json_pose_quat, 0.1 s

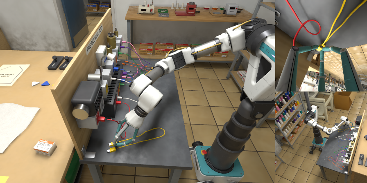R 677 182 44, 53 22 -82, -37 93 0, 10, tips 0 -17 199, 4 8 197, -5 7 197. Base. Camera 561 629 740, 3 -77 -64, -100 -4 1
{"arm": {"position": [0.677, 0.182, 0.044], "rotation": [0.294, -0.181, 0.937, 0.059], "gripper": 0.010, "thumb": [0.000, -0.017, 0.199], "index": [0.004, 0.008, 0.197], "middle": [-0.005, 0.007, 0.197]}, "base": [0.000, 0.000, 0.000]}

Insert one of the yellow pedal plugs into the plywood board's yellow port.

{"arm": {"position": [0.630, 0.197, 0.066], "rotation": [0.298, -0.157, 0.940, 0.049], "gripper": 0.000, "thumb": [0.000, 0.002, 0.193], "index": [-0.009, -0.005, 0.189], "middle": [0.010, -0.007, 0.189]}}
